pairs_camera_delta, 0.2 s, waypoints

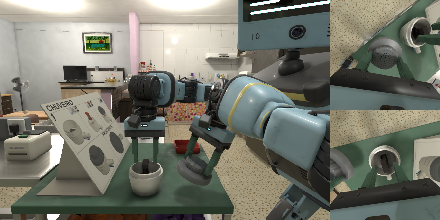R -58 143 567, -1 98 19, -100 -1 -2, 46. L 93 148 540, -34 92 21, -62 -39 68, 67. Base. Camera 341, 0 -98 -18

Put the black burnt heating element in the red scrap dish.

R: position x=+0 y=+7 z=+1 | L: position x=+0 y=+0 z=+0 grip=-10 | base forward=+0 left=+0 turn_left=+0.0
